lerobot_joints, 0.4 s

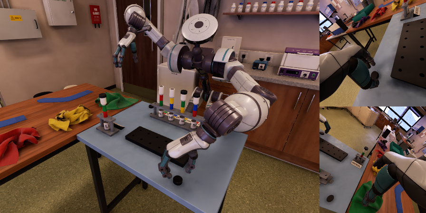R joints 20 134 36 119 102 -57 58, 659 -218 1151, 0 0 -100, 100 0 0, 119, tips 21 -14 152, 30 130 154, 6 130 155. L joints 115 39 -61 55 91 -72 -34, 981 338 898, -2 -1 -100, -71 71 1, 52, tips 21 -22 153, 34 -94 155, 9 -94 155. Torso joints 285. Camera 1387 544 1374, -73 -52 -45, -59 81 1
{"right_j1.pos": 20.3, "right_j2.pos": 134.3, "right_j3.pos": 36.5, "right_j4.pos": 119.5, "right_j5.pos": 102.4, "right_j6.pos": -57.3, "right_j7.pos": 58.0, "right_grip.pos": 100, "right_thumb_x.pos": 21.3, "right_thumb_y.pos": -13.5, "right_thumb_z.pos": 151.9, "right_index_x.pos": 30.0, "right_index_y.pos": 129.6, "right_index_z.pos": 153.6, "right_middle_x.pos": 5.7, "right_middle_y.pos": 130.3, "right_middle_z.pos": 154.5, "left_j1.pos": 115.2, "left_j2.pos": 39.1, "left_j3.pos": -61.3, "left_j4.pos": 54.7, "left_j5.pos": 91.3, "left_j6.pos": -72.4, "left_j7.pos": -34.4, "left_grip.pos": 44, "left_thumb_x.pos": 21.2, "left_thumb_y.pos": -21.7, "left_thumb_z.pos": 153.3, "left_index_x.pos": 33.5, "left_index_y.pos": -94.4, "left_index_z.pos": 154.8, "left_middle_x.pos": 8.7, "left_middle_y.pos": -94.3, "left_middle_z.pos": 154.8, "t1.pos": 285.0}

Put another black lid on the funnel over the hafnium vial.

{"right_j1.pos": 20.3, "right_j2.pos": 134.3, "right_j3.pos": 36.5, "right_j4.pos": 119.5, "right_j5.pos": 102.4, "right_j6.pos": -57.3, "right_j7.pos": 58.0, "right_grip.pos": 100, "right_thumb_x.pos": 21.2, "right_thumb_y.pos": -13.5, "right_thumb_z.pos": 151.9, "right_index_x.pos": 30.0, "right_index_y.pos": 129.5, "right_index_z.pos": 153.6, "right_middle_x.pos": 5.7, "right_middle_y.pos": 130.2, "right_middle_z.pos": 154.5, "left_j1.pos": 115.2, "left_j2.pos": 38.1, "left_j3.pos": -61.2, "left_j4.pos": 52.4, "left_j5.pos": 90.8, "left_j6.pos": -71.7, "left_j7.pos": -36.0, "left_grip.pos": 44, "left_thumb_x.pos": 21.1, "left_thumb_y.pos": -21.6, "left_thumb_z.pos": 153.3, "left_index_x.pos": 33.7, "left_index_y.pos": -94.7, "left_index_z.pos": 154.7, "left_middle_x.pos": 9.2, "left_middle_y.pos": -94.9, "left_middle_z.pos": 155.0, "t1.pos": 285.1}
